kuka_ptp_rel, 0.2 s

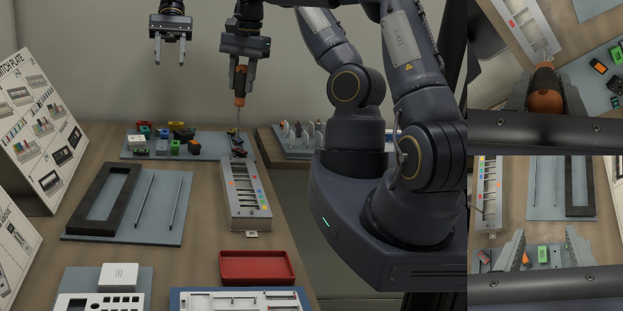R joints 45 36 32 57 3 97 73, 499 -379 265, 1 67 -75, 100 -1 0, 49. L joints -83 68 -49 57 30 87 99, 326 -260 237, 3 5 -100, 81 -58 0, 33. Torso joints 506. Base. Camera 481 869 529, -12 -91 -38, -99 10 7

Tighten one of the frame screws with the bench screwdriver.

L: PTP_REL {A1 0.13, A2 0.94, A3 0.24, A4 -0.01, A5 2.51, A6 -1.18, A7 6.31}
L: GRIP(0.0)
